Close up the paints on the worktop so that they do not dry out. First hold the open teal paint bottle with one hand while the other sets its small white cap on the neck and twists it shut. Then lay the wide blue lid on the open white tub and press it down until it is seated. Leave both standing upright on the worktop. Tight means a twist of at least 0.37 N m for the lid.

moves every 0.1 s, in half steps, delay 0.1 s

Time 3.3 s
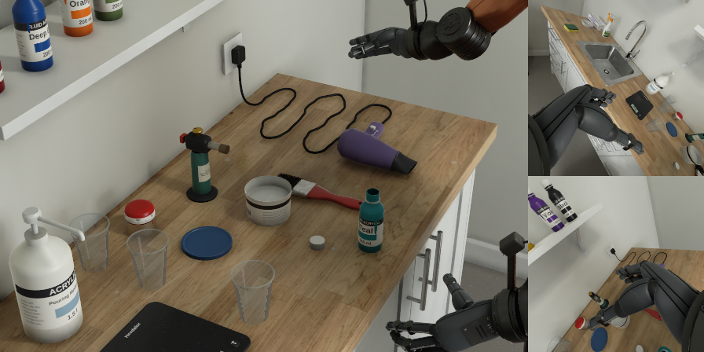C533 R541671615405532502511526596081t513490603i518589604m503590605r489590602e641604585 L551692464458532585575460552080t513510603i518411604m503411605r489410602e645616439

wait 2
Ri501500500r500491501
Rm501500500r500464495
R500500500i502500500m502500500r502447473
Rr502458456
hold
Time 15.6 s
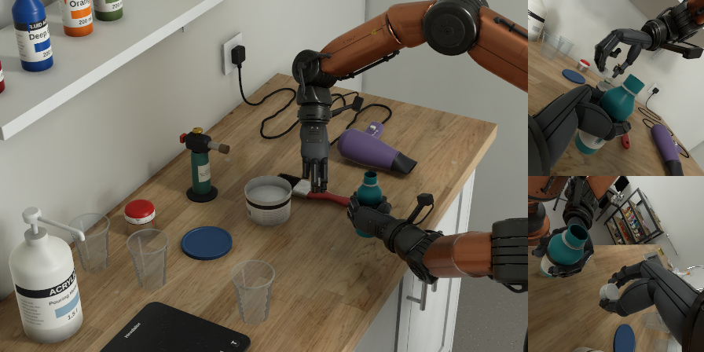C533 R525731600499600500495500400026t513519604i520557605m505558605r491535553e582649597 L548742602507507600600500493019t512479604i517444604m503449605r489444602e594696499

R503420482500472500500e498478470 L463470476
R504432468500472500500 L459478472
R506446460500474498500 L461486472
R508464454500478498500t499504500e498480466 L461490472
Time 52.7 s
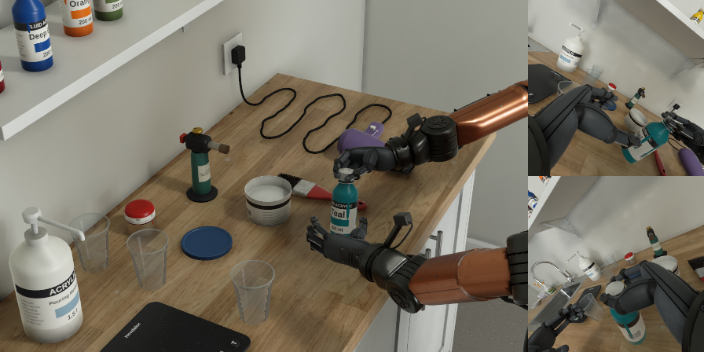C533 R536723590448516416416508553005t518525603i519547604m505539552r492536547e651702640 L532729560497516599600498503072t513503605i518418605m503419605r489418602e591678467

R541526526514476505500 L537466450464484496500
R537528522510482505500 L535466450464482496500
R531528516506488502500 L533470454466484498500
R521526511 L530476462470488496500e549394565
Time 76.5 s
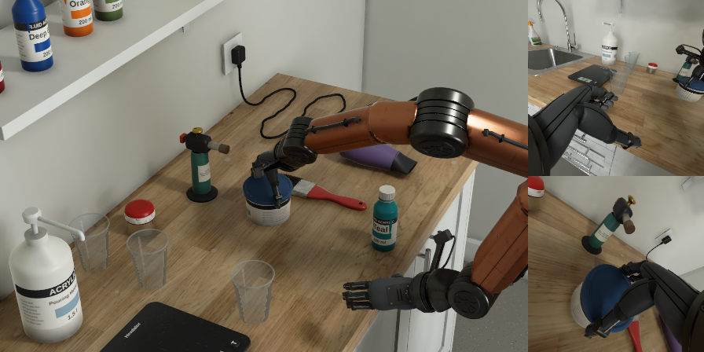C533 R499756628490599505459492591081t514481599i517596600m503595603r489592601e572680563 L544747540479557579597500526072t513503605i518418605m503419605r489418602e612657491

R500524500
R500522500
R500518500t497506502i500491504m500495501r501497501
R500520500
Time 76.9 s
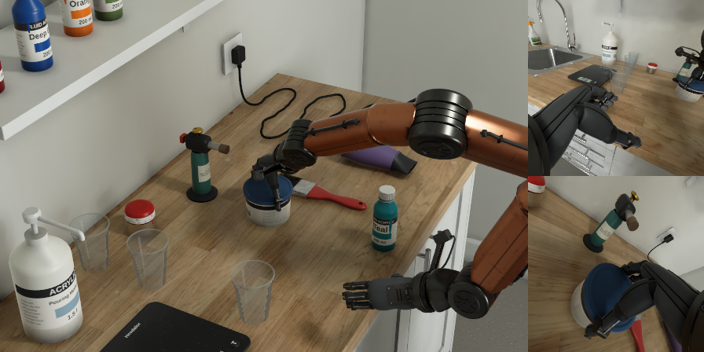C533 R499757628491599504459493591081t514481599i517597600m503595603r489591601e572681563 L544747540479557579597500526072t513503605i518418605m503419605r489418602e611657491

R500520500
hold
hold
R500510500t498503502i500493503m500497501r501498501
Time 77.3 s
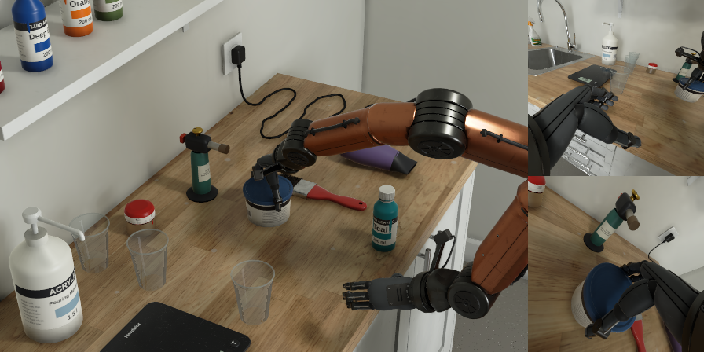C533 R499758628491600503459493591081t513481599i517598600m503595603r489592601e572681564 L544747540479557579597500526072t513503605i518418605m503419605r489418602e612657491

R502514500t500501500i500498501m500499500r500499500
R502514498t500499499i500502499m500501499r500501499
R502512498t502498498i500504497m500504497r500504498
R500508498t501494496i500506495m500508494r500509494
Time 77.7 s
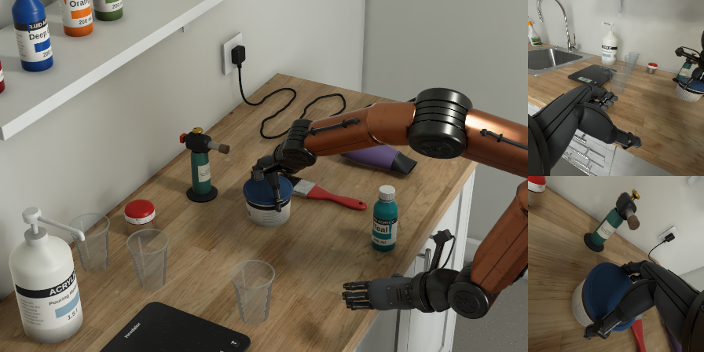C533 R500758627491600503459494591081t514479598i517601598m503597602r489593600e572680564 L544747540479557579597500526072t513503605i518418605m503419605r489418602e612657491

R500502500t497489490i500510491m500513489r501513490
Rt497491490i501508493r501510492
R502498500t497494492i501503497m500505496r500508494
R502494500i500499501r500504498
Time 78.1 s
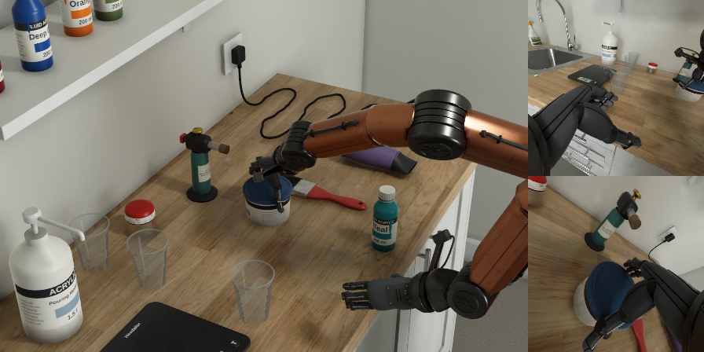C533 R500758627491600503459493591081t513469589i517610590m503609592r490606591e572681563 L544747541479557579597500526072t513503605i518418605m503419605r489418602e612657491

R500486500m500499501r500502499
R500474500t501500500i500498501m500499501
R500460500t501502503
R504448498506500502500
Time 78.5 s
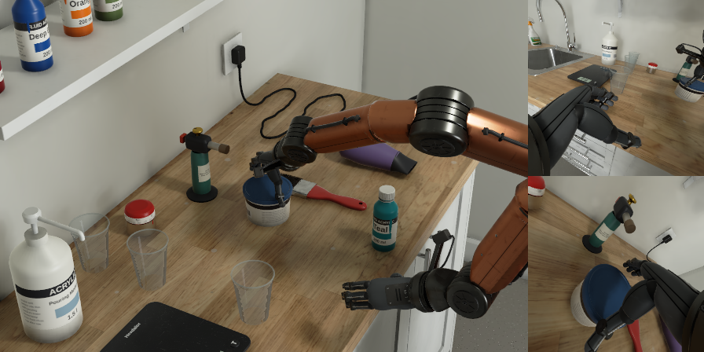C533 R500754627491600504459493591081t512469588i517608592m503609593r489609590e572679563 L544747541479557579597500526072t513503605i518418605m503419605r489418602e612657491

R508438496510500503500t501502503
R517434489518500503500
R525432485524502505500
R529434480530502508500
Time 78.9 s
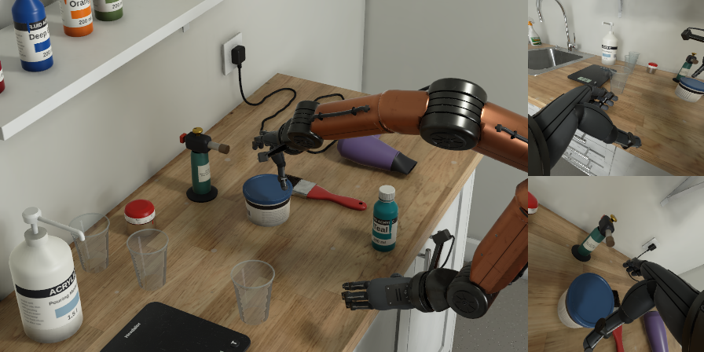C533 R502741626489598514460483590081t513471591i518607592m503608593r489609590e575673557 L544747541479557579597500526072t513503605i518418605m503419605r489418602e612657491

R533434480534502510500
R531440482534500510500
R527448483528500508500
R519464489520502505500
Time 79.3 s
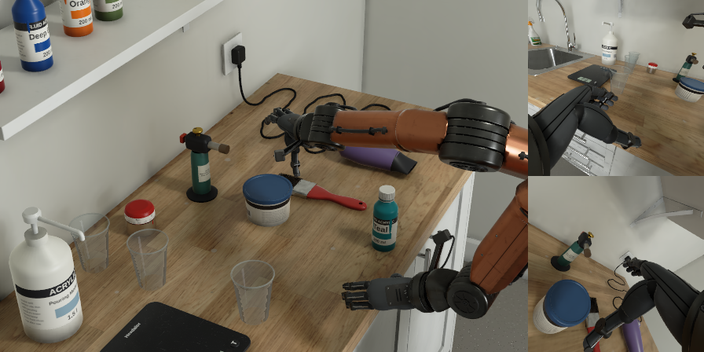C533 R509728623482592536462460584081t513471592i518607592m503608593r489609590e580672537 L544747541479557579597500526072t513503605i518418605m503419605r489418602e612657491

R512478493514502503500
R506490496
hold
hold
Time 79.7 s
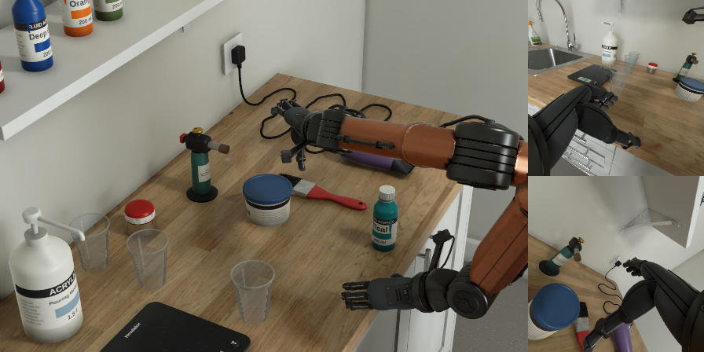C533 R511723622481588543464453580081t513471592i518607592m503608593r489609590e582675529 L544747541479557579597500526072t513503605i518418605m503419605r489418602e612657491

R500500502
hold
hold
hold
R500500500
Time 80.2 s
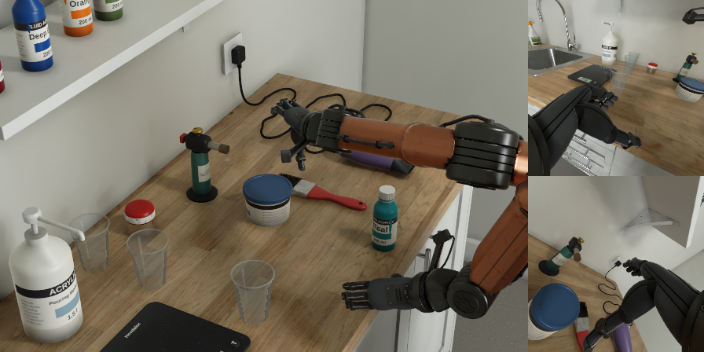C533 R511723622481588543464453580081t513471592i518607592m503608593r489609590e582675529 L544747541479557579597500526072t513503605i518418605m503419605r489418602e612657491

hold
hold
hold
hold
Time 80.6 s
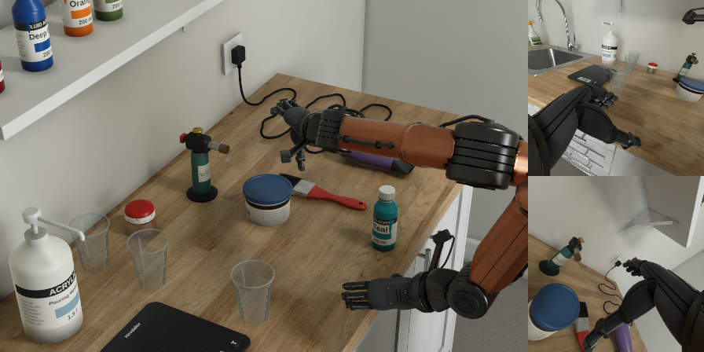C533 R511723622481588543464453580081t513471592i518607592m503608593r489609590e582675529 L544747541479557579597500526072t513503605i518418605m503419605r489418602e612657491

hold
hold
hold
hold
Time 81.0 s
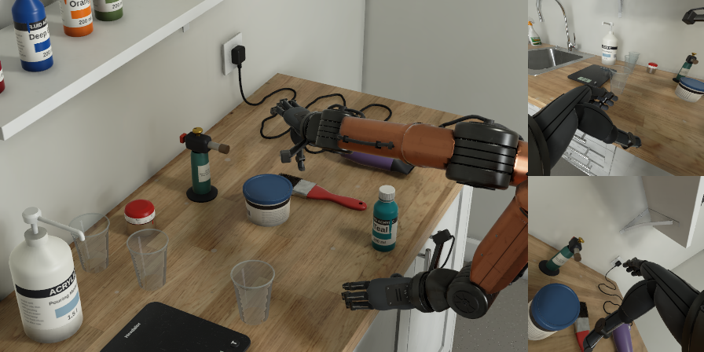C533 R511723622481588543464453580081t513471592i518607592m503608593r489609590e582675529 L544747541479557579597500526072t513503605i518418605m503419605r489418602e612657491

done
